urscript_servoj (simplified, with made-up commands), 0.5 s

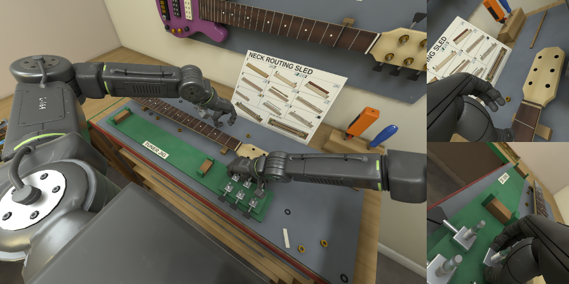R joints 91 5 -128 97 68 -13 20, 394 127 50, 2 6 -100, 3 100 6, 20, tips 11 22 104, 19 55 105, 5 55 105, -9 35 47, -18 35 43. L joints 92 73 -103 119 76 -45 17, 485 241 184, 0 -1 -100, -82 57 0, 32, tips 12 -17 104, 20 -62 106, 5 -62 105, -8 -34 55, -18 -33 50. Torso joints 853. Base. Head 33 52. Camera 119 44 616, 51 34 -79, 55 -84 0
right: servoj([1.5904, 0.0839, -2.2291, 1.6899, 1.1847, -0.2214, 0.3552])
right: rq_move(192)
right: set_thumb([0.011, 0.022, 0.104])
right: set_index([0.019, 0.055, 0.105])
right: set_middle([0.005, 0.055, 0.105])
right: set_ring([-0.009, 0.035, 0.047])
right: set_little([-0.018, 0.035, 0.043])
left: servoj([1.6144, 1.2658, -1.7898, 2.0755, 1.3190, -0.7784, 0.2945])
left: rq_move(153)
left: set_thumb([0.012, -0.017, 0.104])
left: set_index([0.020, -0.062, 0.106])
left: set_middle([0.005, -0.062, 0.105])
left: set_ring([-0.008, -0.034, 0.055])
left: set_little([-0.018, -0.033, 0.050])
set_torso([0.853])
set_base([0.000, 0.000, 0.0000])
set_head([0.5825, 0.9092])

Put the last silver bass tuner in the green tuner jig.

right: servoj([1.6684, -0.0016, -2.3168, 1.6388, 1.5129, -0.1604, 0.1648])
right: rq_move(238)
right: set_thumb([0.015, 0.043, 0.097])
right: set_index([0.018, 0.043, 0.102])
right: set_middle([0.004, 0.047, 0.101])
right: set_ring([-0.008, 0.035, 0.047])
left: servoj([1.6144, 1.2634, -1.7893, 2.0729, 1.3210, -0.7785, 0.2937])
left: set_little([-0.017, -0.033, 0.049])
set_base([0.000, 0.000, 0.0001])
